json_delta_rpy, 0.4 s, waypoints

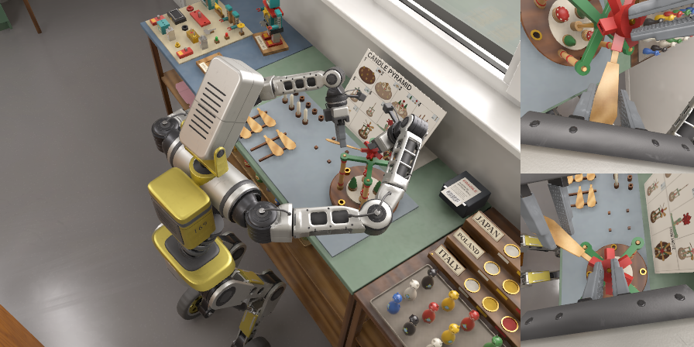R 536 -209 285, 2 58 -82, 100 -4 0, 13. L 469 -131 284, -28 -50 -82, -50 -65 57, 36. Base. Camera -423 -808 1508, 39 49 -78, 75 -66 -4

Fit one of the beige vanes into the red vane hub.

{"right": {"position": {"x": 0.2, "y": 0.0, "z": -1.9}, "rotation": {"roll": -0.2, "pitch": 0.1, "yaw": 0.0}}, "left": {"position": {"x": -4.1, "y": -8.0, "z": -15.9}, "rotation": {"roll": -8.2, "pitch": -8.9, "yaw": 8.6}, "grip": 0.24}}
